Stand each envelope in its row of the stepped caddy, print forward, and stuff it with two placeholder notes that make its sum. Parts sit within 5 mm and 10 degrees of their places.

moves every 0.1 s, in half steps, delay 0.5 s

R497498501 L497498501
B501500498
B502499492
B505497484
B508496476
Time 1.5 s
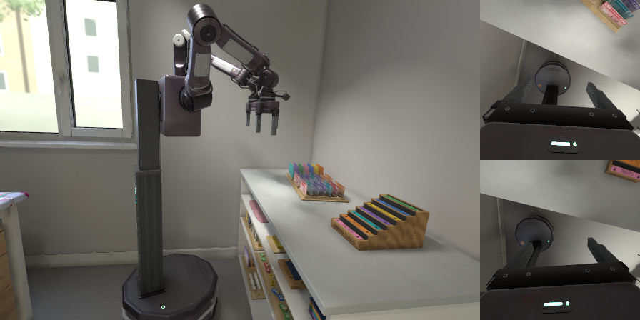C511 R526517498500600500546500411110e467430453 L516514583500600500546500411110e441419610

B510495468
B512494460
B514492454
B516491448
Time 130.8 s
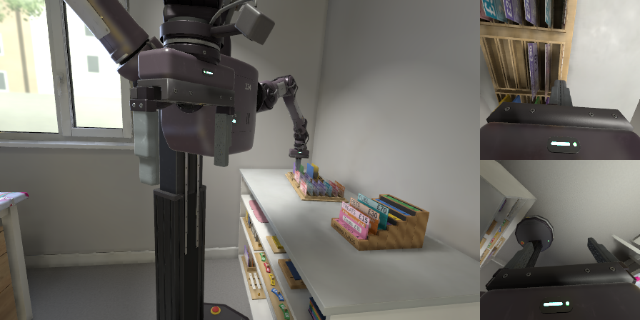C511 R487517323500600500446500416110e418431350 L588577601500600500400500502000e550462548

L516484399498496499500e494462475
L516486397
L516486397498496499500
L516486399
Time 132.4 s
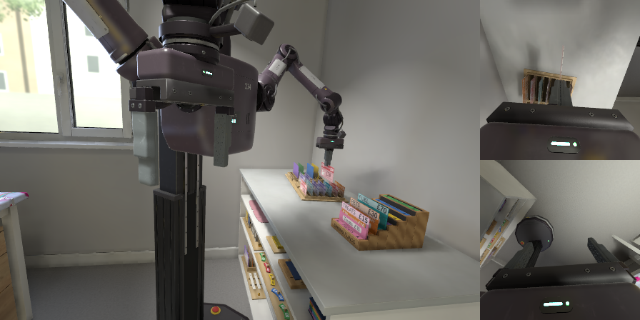C511 R487517322500600500446500416110e418430350 L604553520500600500400500492000e545434533

L517486400498496499500e547504454
L518486398500496500500e548504447
L516488397500496500500e548514450
L516492401498496499500e547516449
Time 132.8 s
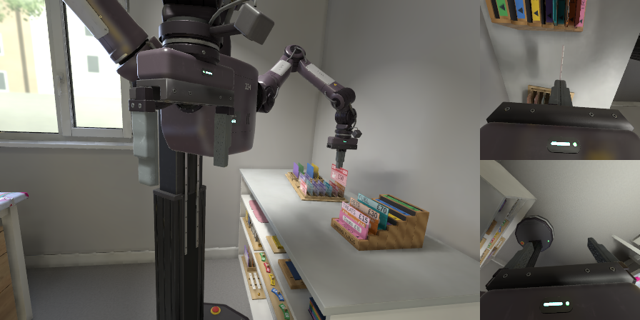C511 R487517322500600500446500416110e418431350 L609550497500600501401500489000e553435529

L516494408e546522451
L512500419e542530458
L509506440e533526463
L505510462
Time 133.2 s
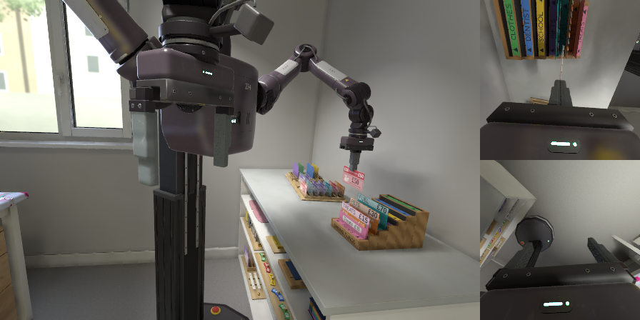C511 R487517322500600500446500416110e418430350 L613547475500600501401500486000e563436519

L502510483
L500506496
hold
hold
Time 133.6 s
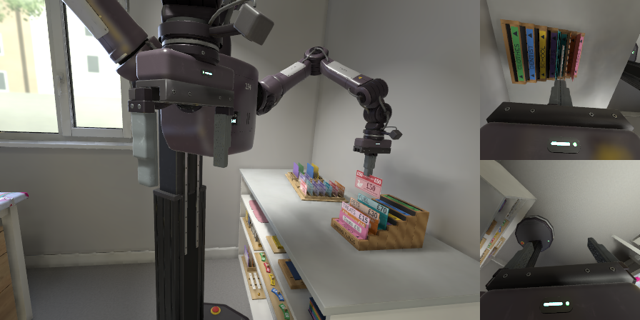C511 R487517322500600500446500416110e417431350 L617547456500600501401500485000e573441509

hold
hold
L497500501500498500500
L499506502
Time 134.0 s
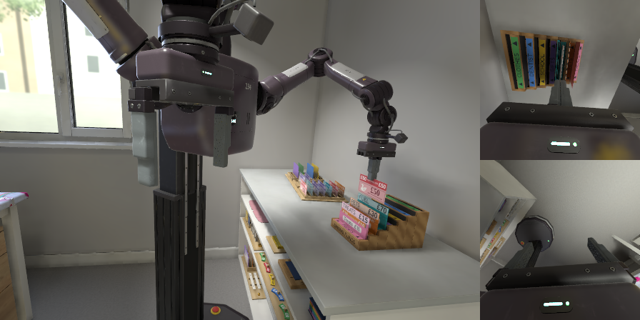C511 R487517322500600500446500416110e417431350 L617549452500600500401500485000e576443505

L502516501
L505528503
L509536504
L510538503
L508536502
L504534502
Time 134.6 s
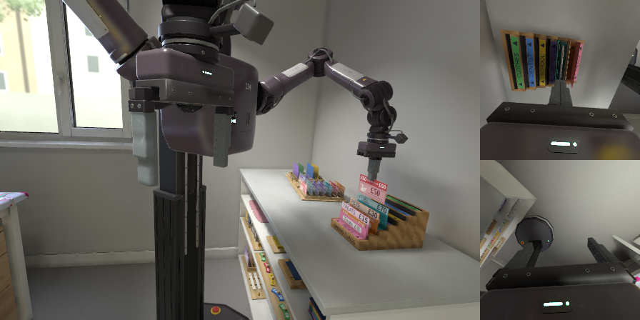C511 R487517322500600500446500416110e417430350 L618550452500600500401500484000e577444504

L501528503500500500500
L497524501
L496522500502500501500
L496518503
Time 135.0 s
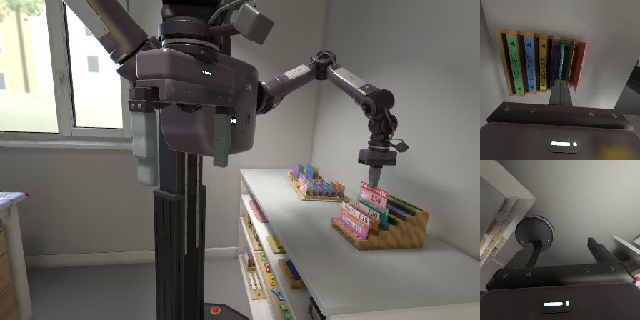C511 R487517322500600500446500416110e417431350 L620557452500600500401500484000e579447502

L497510501
L497504501501500498500
hold
hold
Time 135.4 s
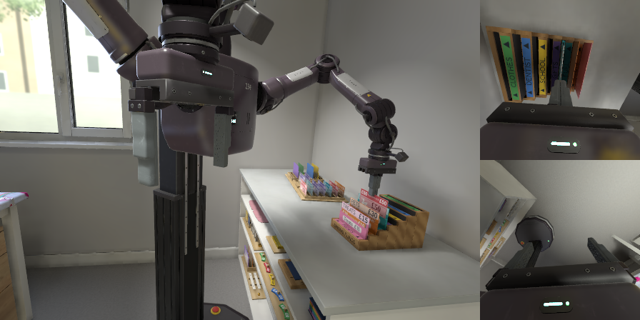C511 R487517322500600500446500416110e417431350 L620564452500600500401500484000e582450500

hold
hold
hold
L501500503
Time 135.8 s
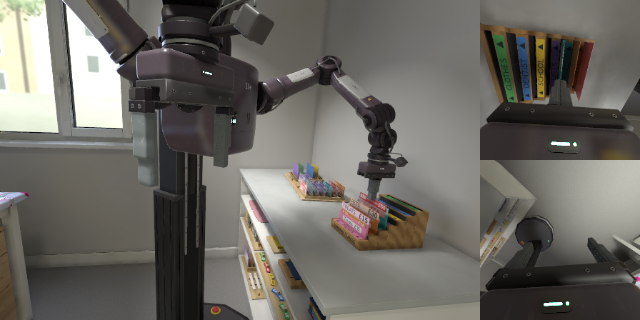C511 R487517322500600500446500416110e417431350 L620567452500600502401500484000e583451499

hold
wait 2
L499498502500500500520
hold
hold
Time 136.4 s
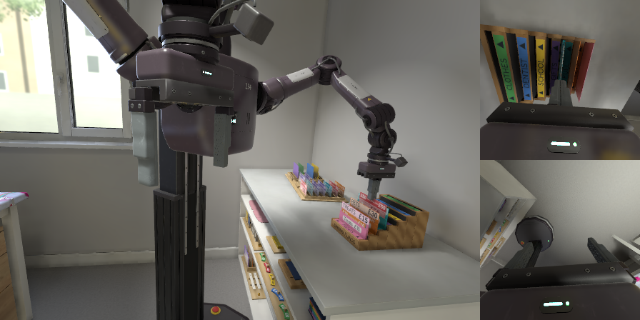C511 R487517322500600500446500416110e417431350 L620567452500600502401500484000e583451499

hold
hold
hold
hold
hold
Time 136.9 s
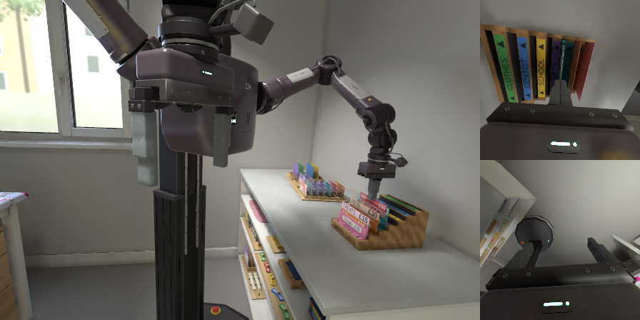C511 R487517322500600500446500416110e417431350 L620567452500600502401500484000e583451499

L497490510
L496482522
L493482552
L490486580
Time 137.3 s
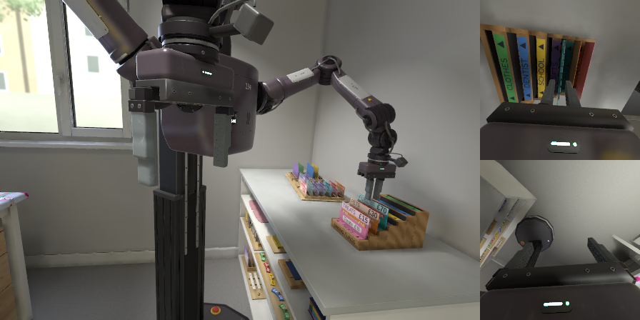C511 R487517322500600500446500416110e417431350 L620567452500600502401500484020e583451499

L488494599500502500500
L489500606500506500500
L488504608500506500500
L488506608500504500500
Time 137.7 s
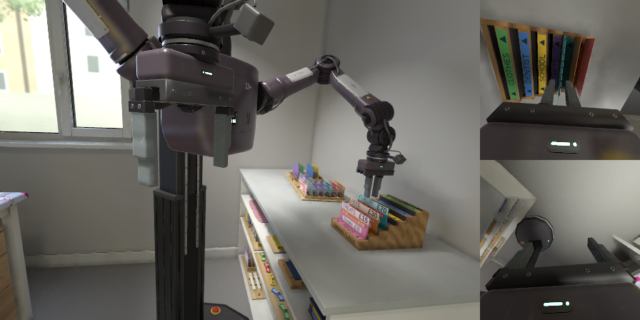C511 R487517322500600500446500416110e417431350 L620564458500600502401500484020e580450504

L487508609500504500500
L485508608e457506553
L485508608502504501500
L486506607
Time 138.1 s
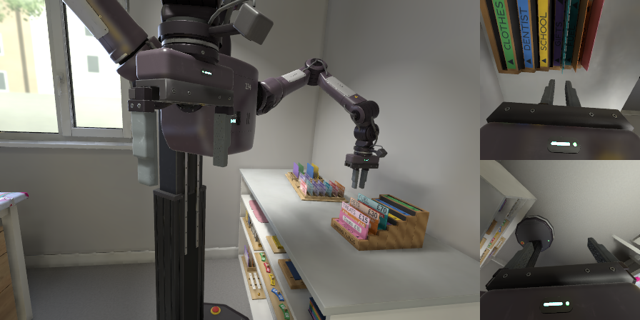C511 R487517322500600500446500416110e417431350 L617564480500600501401500487020e573451522

L485508608500502500500
L487508609500504500500
L485508608
L485506608500502500500e484482501
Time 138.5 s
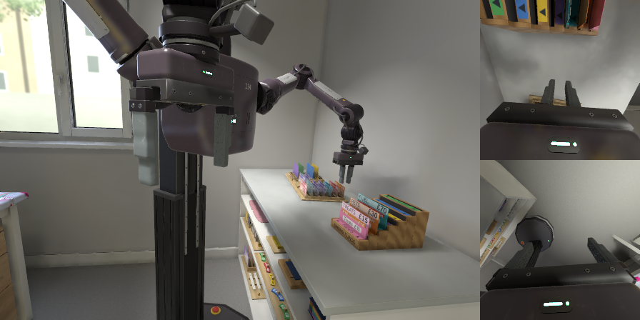C511 R487517322500600500446500416110e417431350 L615566501500600501401500489020e565453533

L485506608500504500500
L485506608
L486508607501504498500
L486508607
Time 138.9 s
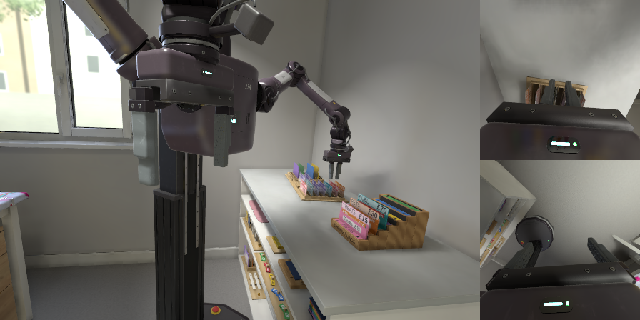C511 R487517322500600500446500416110e418430350 L612568527500600501400500492020e555449538

L487508605500504500500
L487508605
L486508607500504500500
L486508607500504500500
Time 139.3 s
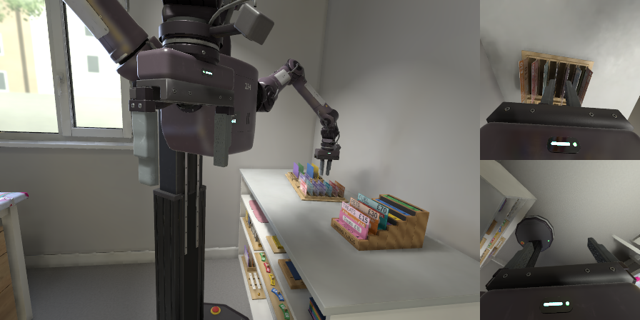C511 R487517322500600500446500416110e418430350 L609570548500600500400500495020e554448539

L488510603500504500500
L489514597501504498500
L490518582
L490518562
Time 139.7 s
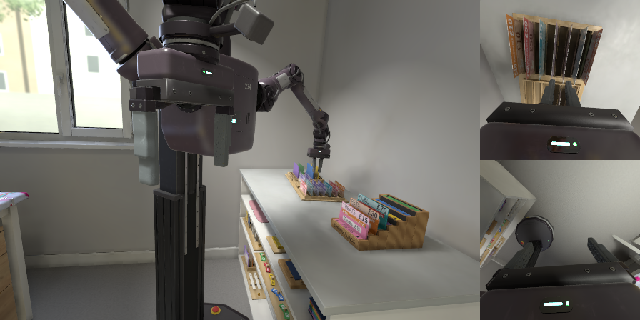C511 R487517322500600500446500416110e418430350 L607572572500600500400500497020e554452541

L493516539
L495514520
hold
L497500501
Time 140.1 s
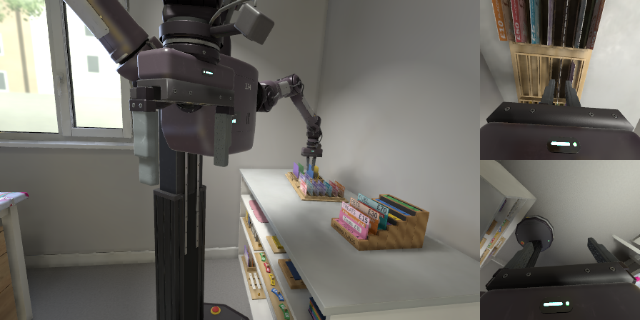C511 R487517323500600500446500416110e418430350 L604576596500600499400500501020e556465545

hold
L498498499
L498500499
L498504499
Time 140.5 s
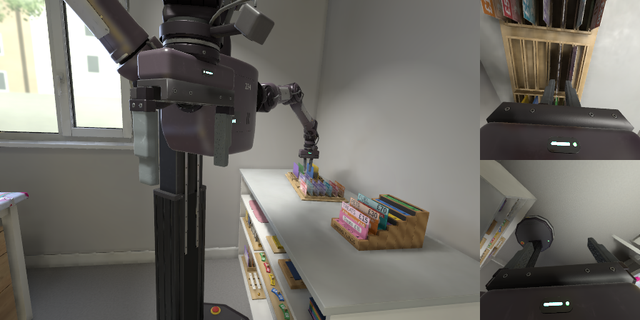C511 R487517322500600500446500416110e418430350 L603579602500600500400500501020e557472546

L501510498
L501518498
L499524497
L499518497
L498510499
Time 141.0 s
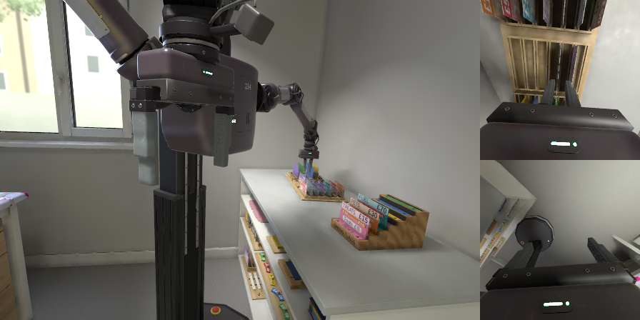C511 R487517322500600500446500416110e418430350 L603579602500600500400500501020e557472546

L498502499
L496500498500502500500
L496498498500502500480
hold
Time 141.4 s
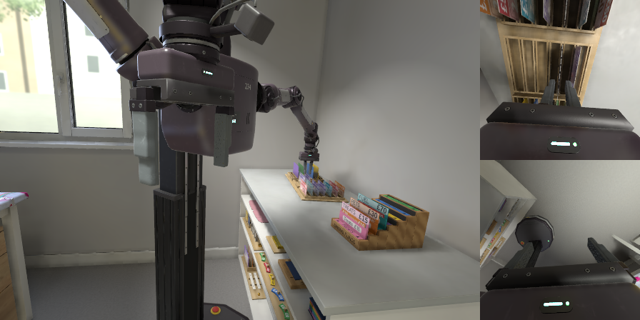C511 R487517322500600500446500416110e418430350 L604584601500600500400500501020e558476546

hold
hold
hold
hold
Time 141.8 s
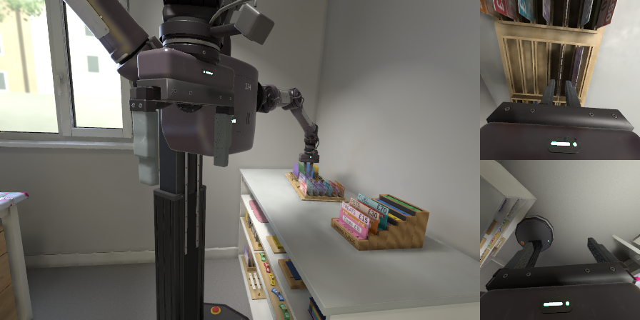C511 R487517322500600500446500416110e418430350 L604585602500600500400500501020e558477546

hold
hold
hold
hold
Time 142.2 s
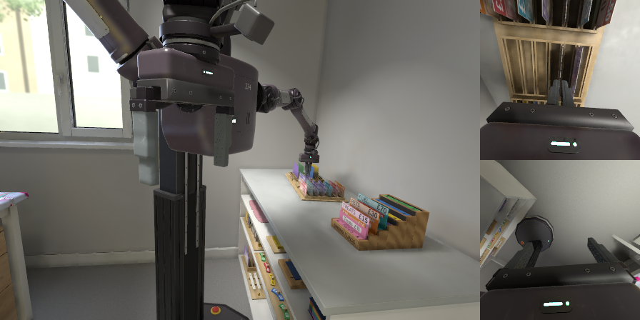C511 R487517322500600500446500416110e418430350 L604585601500600500400500501000e558477546

L496498498
hold
L496496498
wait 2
L496484498
L496468498
L496440494
L496418485
